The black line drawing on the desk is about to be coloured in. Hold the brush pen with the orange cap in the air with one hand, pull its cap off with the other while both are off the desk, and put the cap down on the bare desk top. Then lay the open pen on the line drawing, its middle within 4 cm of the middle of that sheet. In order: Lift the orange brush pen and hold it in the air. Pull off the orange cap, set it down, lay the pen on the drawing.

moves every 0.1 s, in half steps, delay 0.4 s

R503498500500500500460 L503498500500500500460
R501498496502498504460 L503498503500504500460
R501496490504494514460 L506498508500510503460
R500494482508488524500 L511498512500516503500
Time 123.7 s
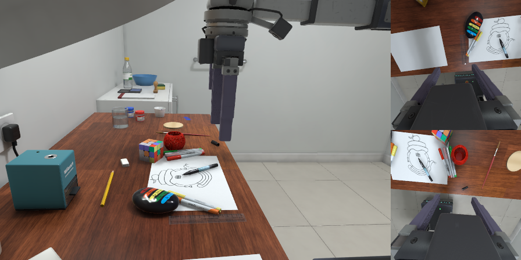C518 R518532455500600500492500600080e544469454 L514532351500600500492500600080e539469353

R500490476509484532460 L516496518500522506500
R500484470509480535460 L517496520500524506460
R499480472509480538467 L517496520500526506460
R499474472509478538500 L517496520500526506463
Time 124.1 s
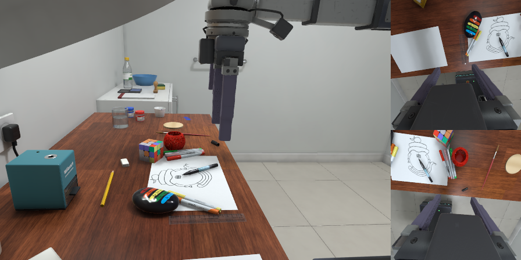C518 R518531454492600502489497599067e548469452 L515532352499600500498500600071e540469354

R499470472506478538500 L517498520500526506500
R499466472505478537500 L517496523502526504500
R499462472505478537500 L515496522502526504500
R499458472503476535500 L514496521502526504500
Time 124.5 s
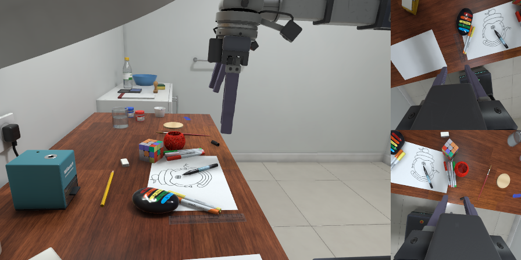C518 R517528448468595506477487596031e563469445 L517532356496600501515500599035e545469357

R499454472503474535500 L515496519502524507500
R499458477502478531500 L514496518502522504500
R499464483501482525500 L513498515502518504500
R499476489499488516500 L508498510501512501500
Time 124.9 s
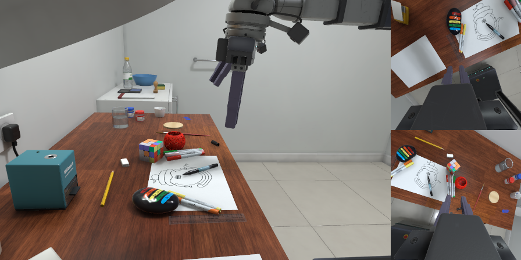C518 R517522443446584502467477592025e576469443 L520531360493600502532500595016e550469360

hold
hold
hold
hold
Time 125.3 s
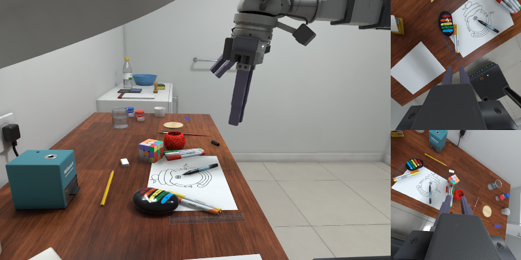C518 R517515439433574495460470587025e584469444 L523531363491599505543500590016e554469361

hold
hold
R503496500
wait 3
R500498500 L500500500
R500504500e500508500 L500506500e501508501
R500516500e501520501 L500518500e501520501
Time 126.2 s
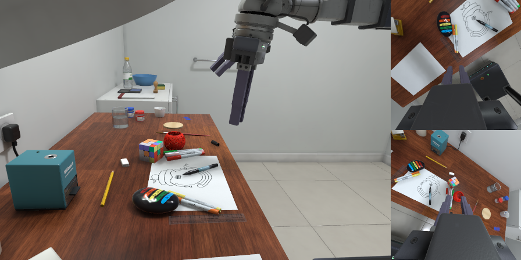C518 R517515439432573494460470587025e584469444 L523531363491599505543500590016e553469361

R503532500e503536500 L501532501e501536501
R501544501e500544500 L503546500e501544501
R501554501e496548499 L503556500e501548501
R500560500e493550499 L501562499e499550501
R501556499500500503500e496550499 L500560500e499550501
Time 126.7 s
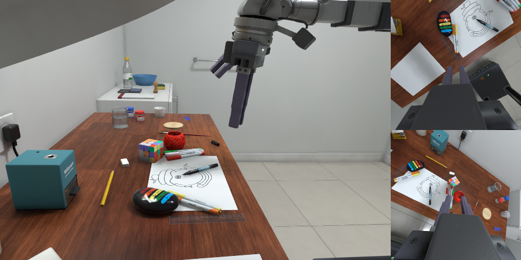C518 R517518439432573494460470587025e584472444 L522534363491599505543500590016e553472361

R501554499e499548499 L500560500e499548501
R503556500e500550500 L501562501e501550501
R501556501e497550500 L501560501e501550501
R500556500e497550500 L500562500e501550501
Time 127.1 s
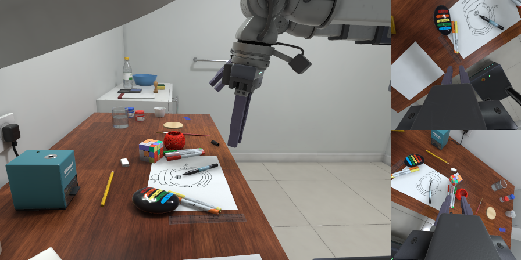C518 R517528439433574495460470587025e584482444 L523544363491600504543500590016e553482361

R500552500e500550500 L501560499e501550499
R501552499e500550500 L501558499e503550500
R503554500e500550500 L503560500e503550500
R501556501e497550500 L500560500e501550501
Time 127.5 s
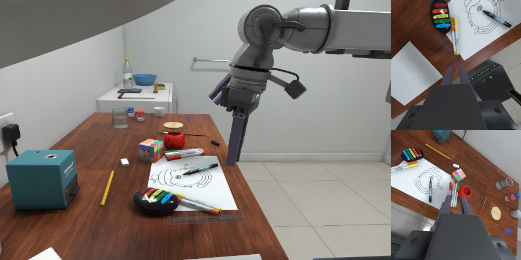C518 R517538439433574495460470586025e584492444 L523554363491600504543500590016e553492361

R501554501e497548500 L500560500e501548501
R500548500e501550501 L500554500e501550501
R501538499e506546500 L503542500e506546500
R501522499e504530501 L503526500e506530500
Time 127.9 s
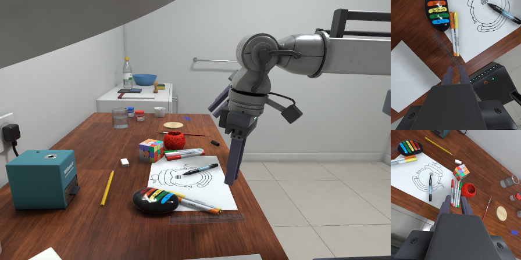C518 R517548439433574495460470586025e584502444 L523564363491600505543500590016e553502361

hold
hold
L500496500
hold
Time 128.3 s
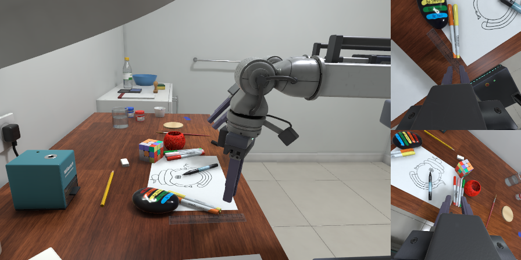C518 R517556439432573495460469587025e585510444 L523573363491599505543500590016e554510361

hold
R501500501
R501508501e499510501 L500508500e501510501
R500524500e499526501 L500522500e501526501
R500540500e497540500 L500540500e501540501
R500546500e500548500 L500546500e501548501
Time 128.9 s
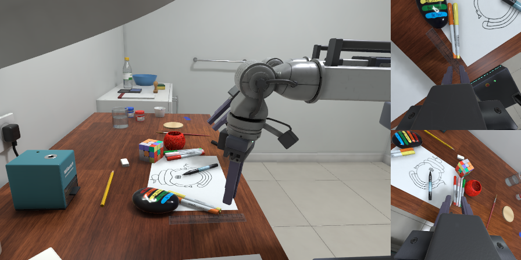C518 R517556439432573495460469587025e585510444 L523573363491599505543500590016e553510361

R501544501e500546500 L503544500e503546500
R501528501e500530500 L503528500e503530500
hold
R501498499 L500498500
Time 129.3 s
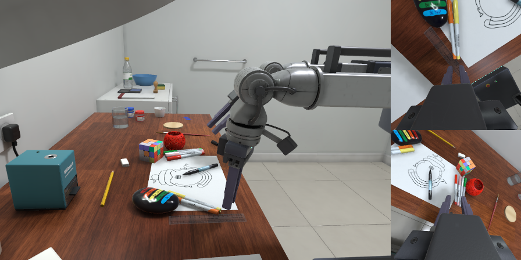C518 R517562439432573495460469587025e585517444 L522578363491599505543500590016e553517361

hold
hold
hold
L497498500
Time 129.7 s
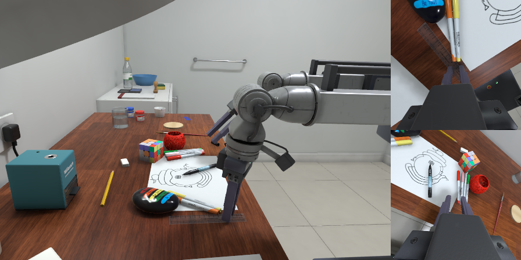C518 R517567439432573495460469587025e585521444 L523583363491599505543500590016e554521361

L493498502
L489498503
L487498505
L485498508
L482498508
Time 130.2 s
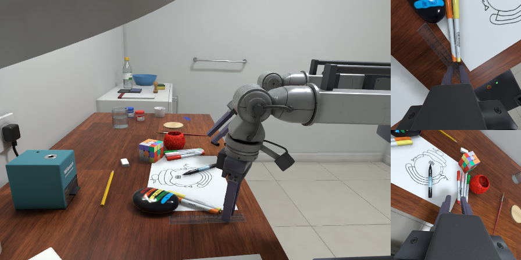C518 R517567439432573495460469587025e585521444 L522583363491599505543500590016e553521361

L479498511
L481498509
L483498509
L487498505
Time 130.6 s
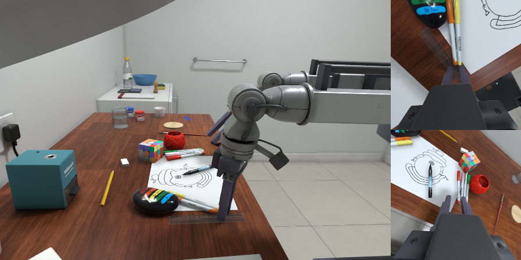C518 R517567439432573495460469587025e585521444 L519583364491599505543500590016e550521362

hold
L499498501
L501498501500500500484
hold
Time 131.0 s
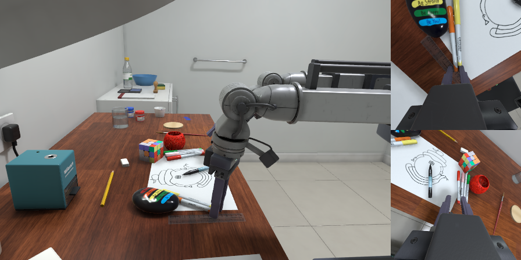C518 R517567439432573495460469587025e585521444 L516583366491599505543500590016e546521363

hold
hold
hold
hold
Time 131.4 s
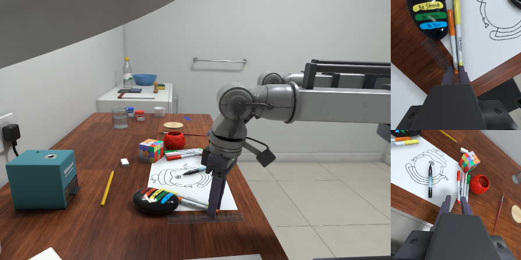C518 R517567439432573495460469587025e585521444 L515583366491599505543500590016e546521364

hold
hold
hold
R499502499506494500500 L517496491500504508507
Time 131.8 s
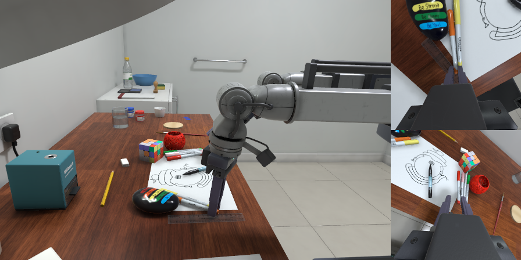C518 R517567439432573495460469587025e585521444 L515583366491599505543500590009e546521364

R498504496513486498500 L533494484501506517500
R495506493520476496500 L535488483500506527500
R497504492524472497500 L522482490493506534500
R495502490528470499500 L511478497485508535500
R495500490528468501500 L507476498475510531500
R494496489527468503500 L506474500470512527500
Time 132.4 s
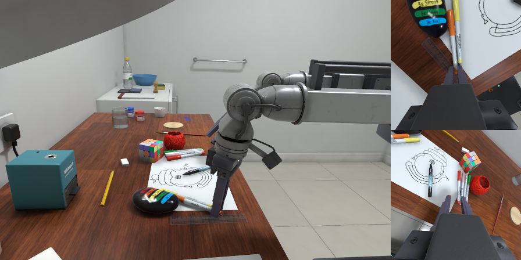C518 R516567438433574494455465582025e583521443 L519583364484599505546502589009e556521361

R492494490526468504500 L504472501467512524500
R494492489527468506500 L503470511468518520500
R494492489526468507500 L502470521470522518500
R494490489523468507500 L500472533472528516500
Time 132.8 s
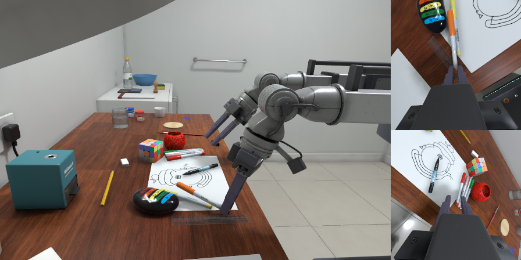C518 R515568436434575494440452564025e581521442 L521579363463593496548523585010e570521367

R494490489520466507500 L501474541475530513500
R492490490520464507500 L498478550476534508500
R494492489517462508500 L497480554479536508500
R492492488516462506500 L496480555479536508500
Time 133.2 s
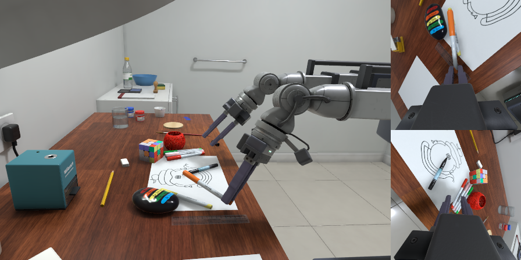C518 R514567434433574493431440540025e581521441 L522574366450585483553546571010e579521376

R492494488516462506500 L497480560481538509500
R492496488514462505500 L496478561482538511500
R492496488513462506500 L496478558485536511500
R494494489510468507500 L497480548488530511500
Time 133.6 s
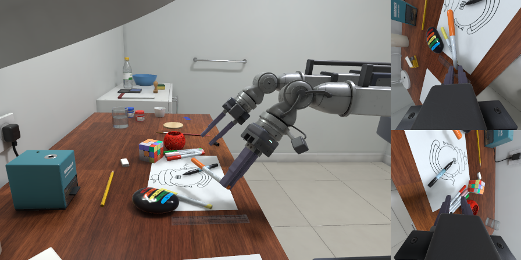C518 R512566432432571486427433515025e580521443 L521570376441579483564559549010e584521383

R497494489509476505500 L499484537490522508500
R504496474504486501500 L500488521495512506500
R511498456
R516498444
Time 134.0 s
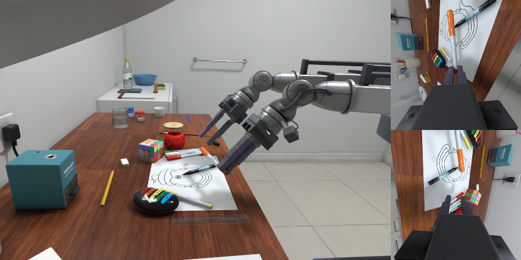C518 R511565430434571476429430490025e577521446 L520566387432573489569568525010e588521389

R514498445
R512498457
R510498468
R506498484
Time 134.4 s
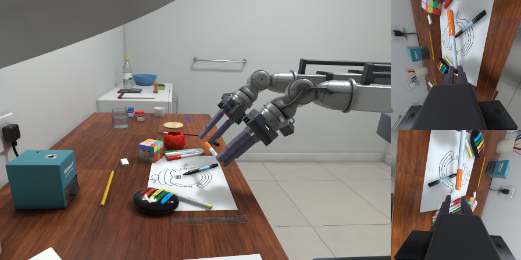C518 R511565424435571472431430482025e578521442 L520565391429570492568571518010e589521390

hold
hold
hold
hold
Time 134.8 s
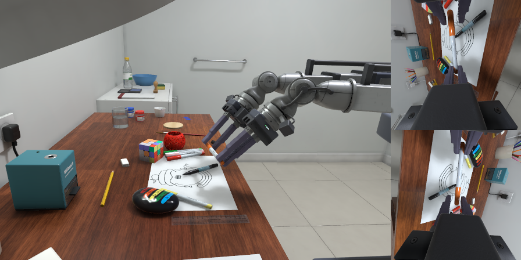C518 R514565416435571472431430482025e579521436 L520565391429570492568571518010e589521390

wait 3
R500496500500500500475 L501498499500500500490
hold
hold
R501498499
hold
hold
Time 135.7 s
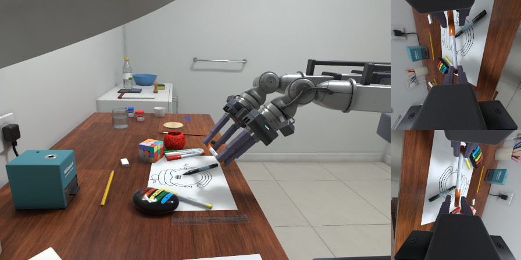C518 R514565416435571472431430482025e579521437 L520565391429570492568571518010e589521390

R503498500500500500500
hold
R501498501 L500498497
R500498506 L501498493
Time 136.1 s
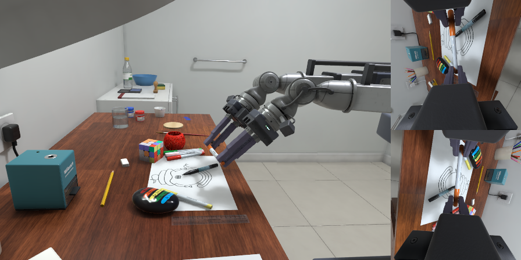C518 R514565416435570472431429482012e579521436 L520565391429570492569571518009e589521390

R498498511 L502498489
R497498519 L505498483
R494498524 L507498474
R492500533 L510498466
R494498524 L507498474
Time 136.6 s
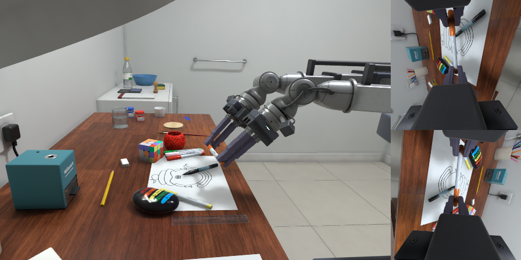C518 R514565416435570471431429483011e579521437 L520565391429570493569571518009e589521390

R494498524 L507498477
R495498523 L506498478
R495498517 L506498481
R498498511 L504498487
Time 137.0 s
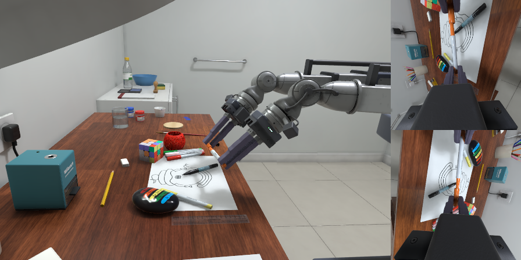C518 R513565420435570472431429482012e578521440 L521565386429570492568571518009e590521386

hold
hold
L501498499
hold
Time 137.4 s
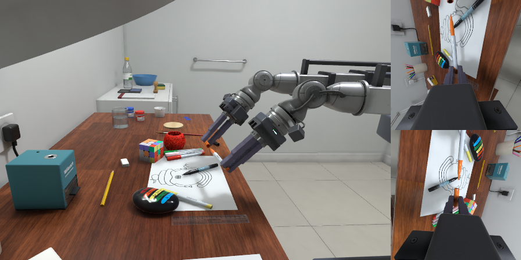C518 R511565424435570472431429482012e577521443 L522565382429570492568571518009e591521383

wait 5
R504506525501500496508 L493502505500510497508
R507514552504500490500 L485506508501520496500
R510522582505500486500 L474512511502530491500
R513526596506500481500 L469514513501536490500
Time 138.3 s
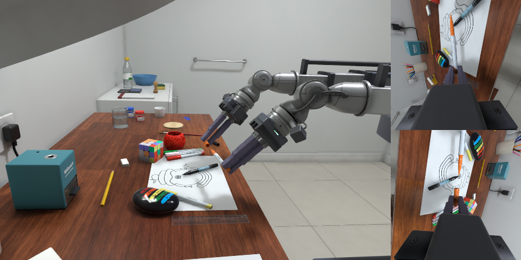C518 R511565424435570472431429482012e577521444 L522565382429570492568571518009e591521383

R515530605506502478500 L467514513501540490500
R514532607509502475500 L467514513501542490500
R513536598510502471500 L465514514499542489500
R511538583510500466500 L467514516499542489500
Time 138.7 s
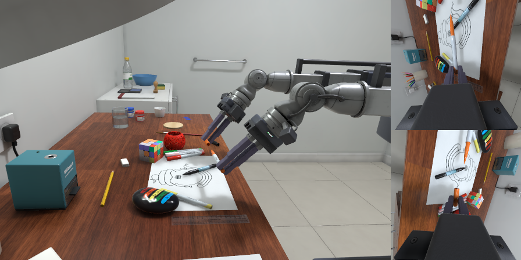C518 R513569438441577474426436480012e575521454 L518567384433574505574567506009e585521378

R509536562509500463500 L468514514497542489500
R506532541509500463500 L467514513497540489500
R505528518511500464500 L468512514497540489500
R502522507511500464500 L468512514497540489500
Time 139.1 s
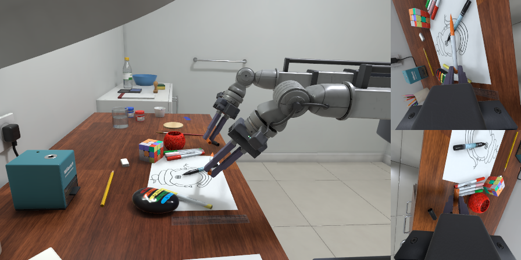C518 R516576457456587479415452478012e568521467 L511570387442579522577561485010e573521372

R500516500511500461500 L468512514495542490500
R500510500509500463500 L465510514494542492500
R501504499508500470500 L467510513494540492500
R501500499506500478514 L469510513494538492500
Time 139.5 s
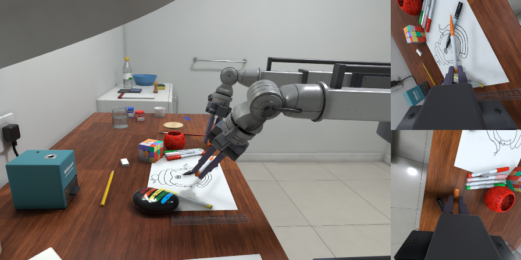C518 R516582462479597485406476476012e555521469 L505573389456583534575555463010e558521368

R501498499504500487500 L474508511494532492500
L481506509494526495500
R501498499 L490502505497514497500
hold
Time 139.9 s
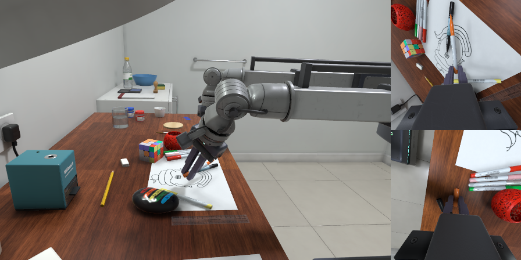C518 R516583463500600490403498475012e541521466 L498575392471587541564549441010e541521367

hold
hold
hold
hold
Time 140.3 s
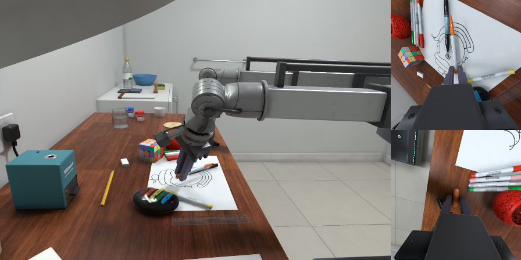C518 R516583462503600491403501475026e540521466 L496576393479588541558546433010e534521367

hold
R501496501496500510500 L494502503496508496500
R503494500491500519500 L489508506490516493500
R504490501486500528500 L481514509484522488500
R504484498483498533500 L481518509478524486500
R506476500481498539500 L483520506474522481500
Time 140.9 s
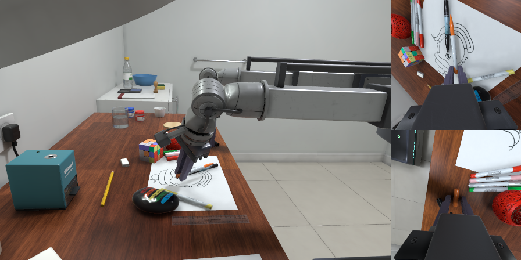C518 R516583462501600490403498475026e541521466 L495577393479589541558545432010e533521367

R510470498481498539500 L490518505471516482500
R523464499484498539500 L496514502466508480500
R540460498485498540500 L500510500466502480500
R561454496486498542500 L501506501471500484500
